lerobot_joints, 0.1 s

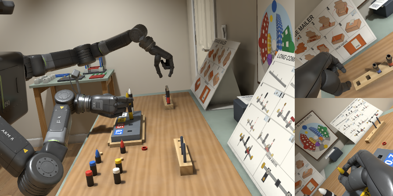R joints 47 13 -69 122 -33 -94 147, 495 35 114, 78 60 -18, 61 -79 0, 0, tips 16 39 122, 17 53 123, 6 45 63, -10 41 57, -22 41 51. L joints 97 51 -75 74 72 -72 23, 645 356 138, -1 0 -100, -100 0 1, 13, tips 15 -27 125, 15 -67 125, 6 -43 74, -10 -40 66, -21 -39 60. Torso joints 230. Base. Camera 580 -996 371, -2 97 -24, 100 0 -10
{"right_j1.pos": 47.1, "right_j2.pos": 12.7, "right_j3.pos": -68.7, "right_j4.pos": 122.3, "right_j5.pos": -33.1, "right_j6.pos": -93.7, "right_j7.pos": 146.5, "right_grip.pos": 0, "right_thumb_x.pos": 16.1, "right_thumb_y.pos": 39.0, "right_thumb_z.pos": 122.1, "right_index_x.pos": 17.0, "right_index_y.pos": 52.7, "right_index_z.pos": 123.4, "right_middle_x.pos": 6.4, "right_middle_y.pos": 45.1, "right_middle_z.pos": 62.8, "right_ring_x.pos": -9.5, "right_ring_y.pos": 41.1, "right_ring_z.pos": 56.7, "right_little_x.pos": -21.7, "right_little_y.pos": 41.3, "right_little_z.pos": 51.4, "left_j1.pos": 96.9, "left_j2.pos": 50.6, "left_j3.pos": -74.5, "left_j4.pos": 74.2, "left_j5.pos": 71.8, "left_j6.pos": -71.8, "left_j7.pos": 23.2, "left_grip.pos": 14, "left_thumb_x.pos": 15.2, "left_thumb_y.pos": -26.8, "left_thumb_z.pos": 124.8, "left_index_x.pos": 15.2, "left_index_y.pos": -67.0, "left_index_z.pos": 125.4, "left_middle_x.pos": 6.2, "left_middle_y.pos": -43.2, "left_middle_z.pos": 73.7, "left_ring_x.pos": -9.8, "left_ring_y.pos": -40.1, "left_ring_z.pos": 66.0, "left_little_x.pos": -21.5, "left_little_y.pos": -38.6, "left_little_z.pos": 59.8, "t1.pos": 229.9, "forward.pos": 0.0, "left.pos": 0.0, "turn_left.pos": 0.0}

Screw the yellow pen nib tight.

{"right_j1.pos": 45.5, "right_j2.pos": 7.4, "right_j3.pos": -69.2, "right_j4.pos": 119.3, "right_j5.pos": -40.5, "right_j6.pos": -101.1, "right_j7.pos": 145.8, "right_grip.pos": 0, "right_thumb_x.pos": 20.8, "right_thumb_y.pos": 73.2, "right_thumb_z.pos": 102.2, "right_index_x.pos": 24.8, "right_index_y.pos": 19.4, "right_index_z.pos": 100.8, "right_middle_x.pos": 6.4, "right_middle_y.pos": 45.3, "right_middle_z.pos": 62.5, "right_ring_x.pos": -10.5, "right_ring_y.pos": 43.1, "right_ring_z.pos": 55.6, "right_little_x.pos": -21.5, "right_little_y.pos": 41.5, "right_little_z.pos": 51.1, "left_j1.pos": 97.0, "left_j2.pos": 50.8, "left_j3.pos": -74.5, "left_j4.pos": 74.7, "left_j5.pos": 71.7, "left_j6.pos": -71.9, "left_j7.pos": 23.5, "left_grip.pos": 13, "left_thumb_x.pos": 15.3, "left_thumb_y.pos": -26.9, "left_thumb_z.pos": 124.8, "left_index_x.pos": 15.1, "left_index_y.pos": -66.7, "left_index_z.pos": 125.3, "left_middle_x.pos": 6.6, "left_middle_y.pos": -43.6, "left_middle_z.pos": 73.2, "left_ring_x.pos": -9.9, "left_ring_y.pos": -40.1, "left_ring_z.pos": 65.8, "left_little_x.pos": -21.2, "left_little_y.pos": -38.8, "left_little_z.pos": 59.1, "t1.pos": 230.0, "forward.pos": -0.2, "left.pos": -0.1, "turn_left.pos": 0.0}
